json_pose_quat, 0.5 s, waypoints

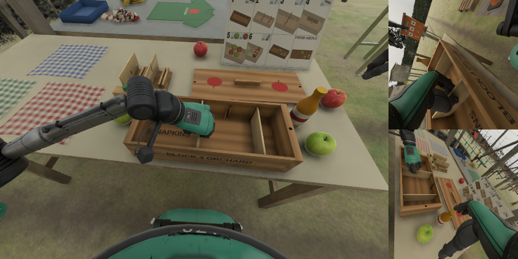R 378 -385 255, 1 0 -100, 75 66 1, 96, tips 15 -12 123, 21 106 124, 4 106 125, -13 107 122, -28 104 102. L 379 3 70, 39 -3 -92, 11 99 1, 0, tips 15 -40 124, 23 -53 125, 6 -52 125, -10 -43 56, -22 -42 51. Base. Head 3 49. Camera 135 4 451, 55 3 -83, 5 -100 -1
{"right": {"position": [0.378, -0.385, 0.255], "rotation": [0.004, 0.412, 0.911, 0.002], "gripper": 0.096, "thumb": [0.015, -0.012, 0.123], "index": [0.021, 0.106, 0.124], "middle": [0.004, 0.106, 0.125], "ring": [-0.013, 0.107, 0.122], "little": [-0.028, 0.104, 0.102]}, "left": {"position": [0.379, 0.003, 0.070], "rotation": [0.200, 0.054, 0.978, -0.005], "gripper": 0.000, "thumb": [0.015, -0.040, 0.124], "index": [0.023, -0.053, 0.125], "middle": [0.006, -0.052, 0.125], "ring": [-0.010, -0.043, 0.056], "little": [-0.022, -0.042, 0.051]}, "base": [0.000, 0.000, 0.000], "head": [0.051, 0.849]}

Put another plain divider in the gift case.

{"left": {"position": [0.379, 0.003, 0.057], "thumb": [0.022, -0.088, 0.089], "index": [0.017, -0.026, 0.108], "middle": [0.003, -0.022, 0.100]}}
